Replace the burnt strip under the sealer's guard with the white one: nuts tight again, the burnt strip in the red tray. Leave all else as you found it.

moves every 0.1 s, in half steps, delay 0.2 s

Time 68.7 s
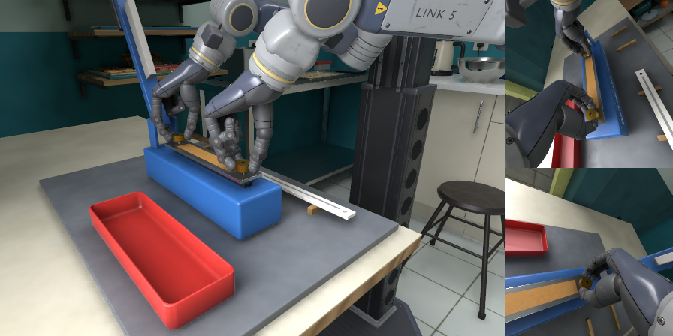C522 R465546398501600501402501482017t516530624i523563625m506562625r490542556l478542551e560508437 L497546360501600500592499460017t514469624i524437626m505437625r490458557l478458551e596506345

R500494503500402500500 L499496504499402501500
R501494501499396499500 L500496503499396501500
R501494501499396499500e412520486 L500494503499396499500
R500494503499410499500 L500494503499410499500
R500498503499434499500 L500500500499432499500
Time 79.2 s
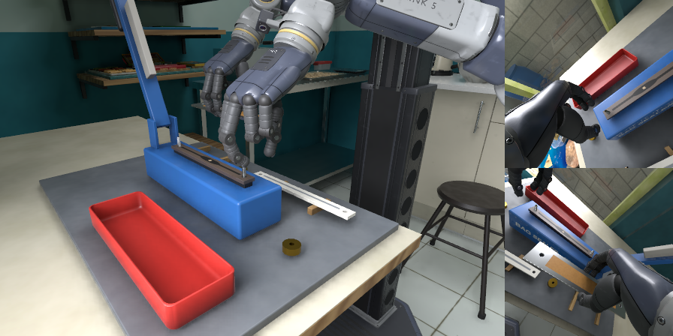C522 R485539422499600501425500433037t515521624i523573625m506573625r490543556l478542551e578491438 L497541360501600500579499561035t515478625i524428626m506429626r490460566l479461559e586515355

R466500551 L441516574e424492519
R477498533 L451528561
R491500516 L473534538
L492534517
L502530504
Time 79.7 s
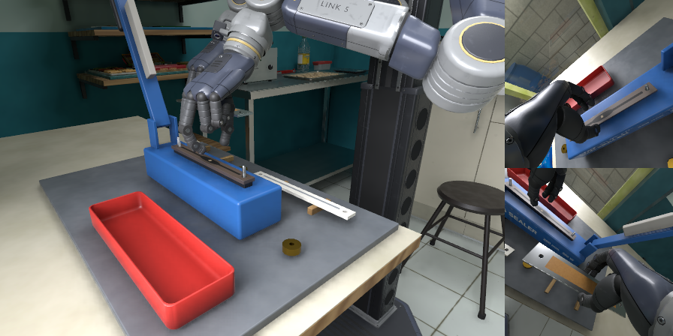C522 R476539436499600501426500433037t514521624i523572625m506573625r490543556l478542551e566499434 L481545379501600500577500564035t515478625i524428626m506429626r490460566l479461559e569514360

R503498500 L501524501
L501516501
hold
hold
hold
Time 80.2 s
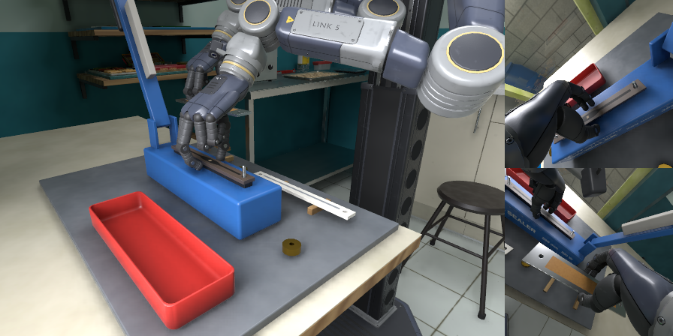C522 R476539436499600501426500433037t514521624i523572625m506573625r490543556l478542551e566499434 L481552380500600500577500564035t515478625i524428626m506429626r490460566l479461559e570516361

Rt502517496
hold
L503498500
R503498500
hold
R503500503
hold
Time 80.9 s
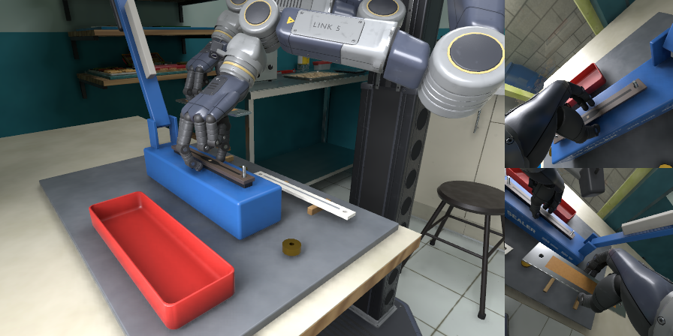C522 R476539435499600501426500433037t514521624i523572625m506573625r490543556l478542551e566499434 L481552379500600500577500564035t515478625i524428626m506429626r490460566l479461559e570516361

hold
Lt500493500i499507500m500506500
hold
Lt500494500i500507500m500506500
Lt500494500i500507500m500506500
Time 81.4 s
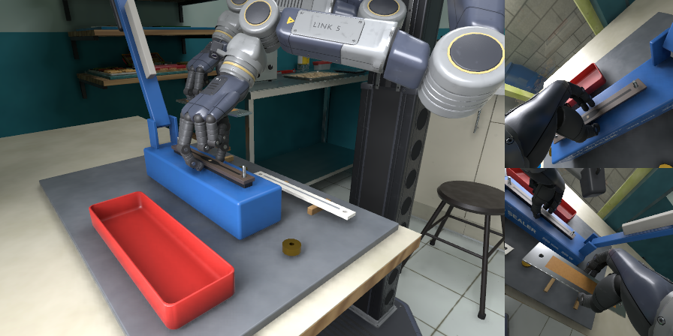C522 R476539435499600501426500433037t514521624i523572625m506573625r490543556l478542551e566499434 L481552379500600500577500564025t515473625i524433626m506433626r490460566l479461559e570516361

Lt500495500i500507500m500506500
Lt500498499i500503499m500501499
Lt501491497i499505498m500503498r500500499
R501498501 Lt501485495i499508497m499506497r500500497l500500498
Lt502481494i498510497m499508497l501500497
Lr500500497
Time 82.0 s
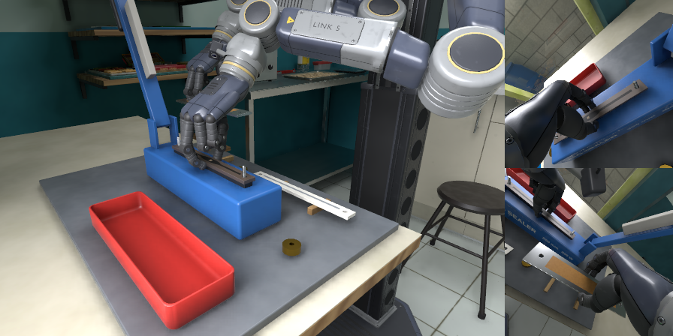C522 R476539435499600501426500433037t514521624i523572625m506573625r490543556l478542551e566499434 L481552379500600500577500564018t515470625i524437626m507437625r490460565l479461559e570516361

L501492501i498511497m500509497r500500497l501499497
L501480501r500500497
L501472501r500500497l500500498
L500470503r500499497l500500498
Rt503517496m500491497 L500470503e488486489
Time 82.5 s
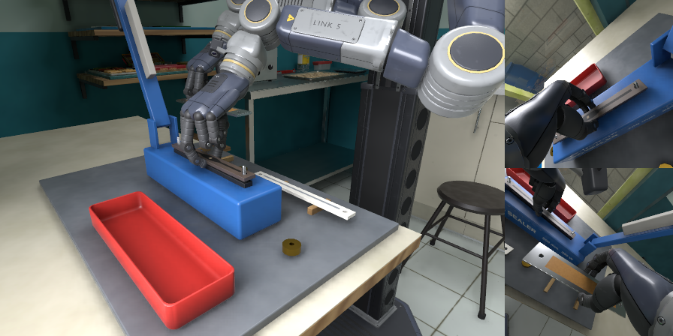C522 R476539435499600501426500433037t514521624i523572625m506573625r490543556l478542551e566499434 L481549379500600500577500564017t515469624i524438626m506438626r490460560l479460555e570515361

L502470504r500499498l500499498e488486489
L501478501e493490493
L501490501
Lr499499499l500499499
hold
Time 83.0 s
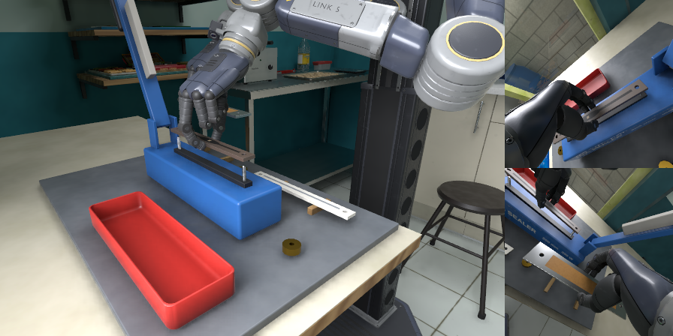C522 R476539435499600501426500433037t516520624i523572625m506572625r490543556l478542551e566499434 L481543379500600500577500564017t515470624i524438626m506438626r490459557l479460552e568513359

hold
L497488489r500498499
L491476472
Rt500518497m500492498 L481476444
L475484422
L470492406e504474476
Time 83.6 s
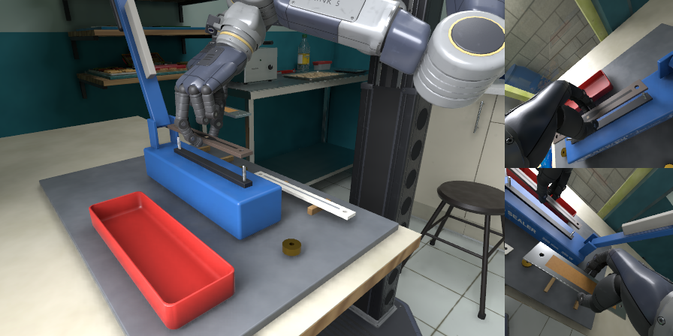C522 R476539435499600501426500433037t516520624i523572625m506572625r490543556l478542551e566499434 L479539375500600500577500564017t515470624i524438626m506438626r490457556l478459551e567511357

L470500403e499474477
L470518409e500484486
L472538416501498501500e497492494
L478562433e497502503
L486578457e499512510
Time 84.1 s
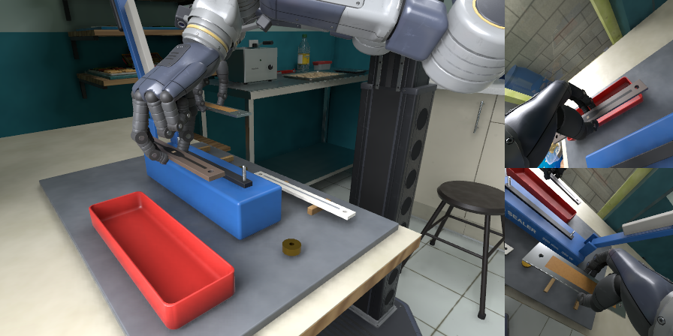C522 R476539435498600501426500433037t515520625i523572625m506573625r490543556l478542551e566499434 L471541350501600500577499564017t515470624i524438626m506438626r490457556l478459551e567505352

L494576480
L498564493
L501550501
L502538504
L502532504
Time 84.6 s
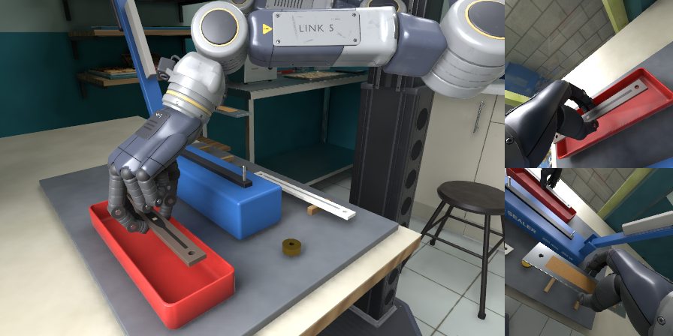C522 R476539435498600501426500433037t515520625i523572625m506573625r490543556l478542551e567499434 L467560340501600501576499565017t515470624i524438626m506438626r490457556l478459551e567509355

L500526503
L501514501499500501500
hold
hold
hold
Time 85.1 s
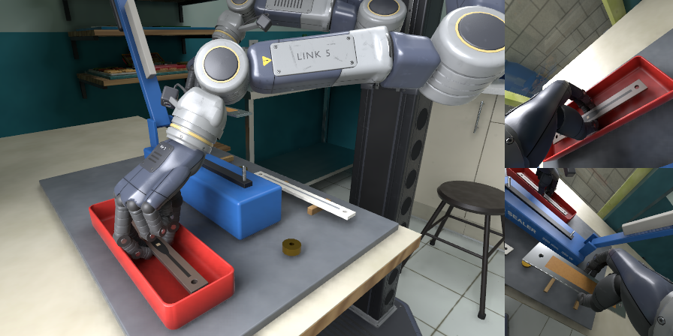C522 R476539435499600501426500433037t515520625i523572625m506573625r490543556l478542551e566499434 L467567340500600500576500565017t515470624i524438626m506438626r490457556l478459551e567511357

Lt501491498i499505498m500504498
L500494503t500499500i500501500m500501500
L500480503t500501500i500498500m500498500
L500466503t500502500i500497500m500497500
L503452503t500503500i500496500m500496500e498482484
L506442505m500497500
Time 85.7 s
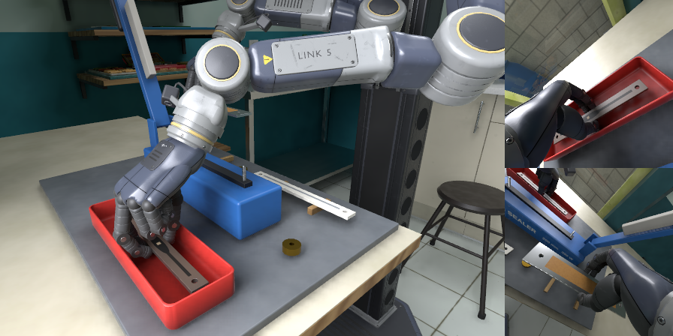C522 R476539435499600501426500433037t515520625i523572625m506573625r490543556l478542551e566499434 L467564340500600500576500565021t515472625i524436626m507436626r490457556l478459551e567510356

L516428512t500501500i500497500r500502504l500501501
L529418525i500499499l501502505
L548424537i500500499r500502507
Rt502518496i500492499 L562440548l500501503e535506489
L571460556r500500503l500500502e542514496
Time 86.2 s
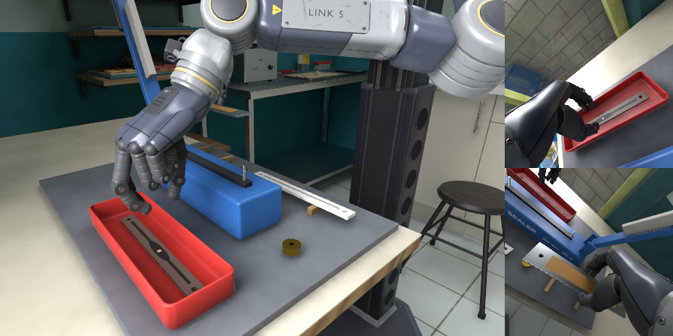C522 R476539435499600501426500433037t515520625i523572625m506573625r490543556l478542551e567499434 L472546344499600500576500565027t515474625i524432626m507433626r490459559l478460554e572508352

L577474561r500500502l500500502e544524506
L580486564m500501499r500500502e546530516
L580494564r500500502l501500502e547532520
L580502564e549532527
L580510564e552534532
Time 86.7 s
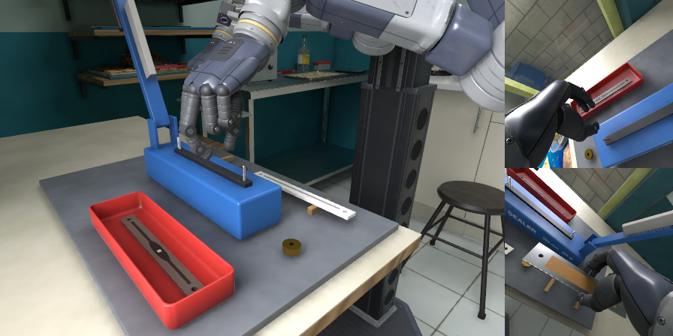C522 R476539435499600501426500433037t515521625i524573626m506573625r490543556l478542551e566499434 L492537359499600500576501565026t515474625i524433625m507433625r490459565l478461558e585515354

L578518563500500497500l500500501e556536539
L577528561e561534543
L568544556e571528545
L555558546e572516535
L535564530e556500517
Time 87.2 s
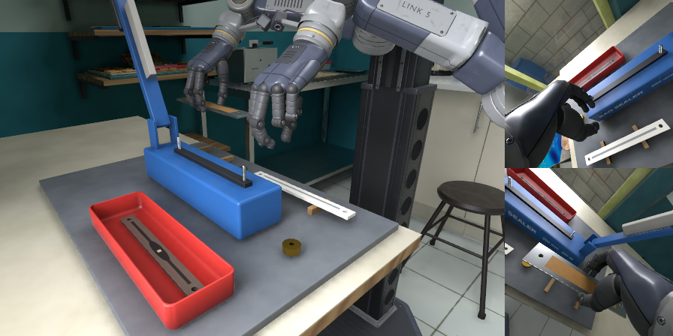C522 R476539435499600501426500433037t515521625i524573626m506573625r490543556l478542551e566499434 L513542374500600500576500565026t515474625i524433625m507434625r490459566l479461559e602524365

L516564515e537494502
L504552507
L500536503
L500518503
hold
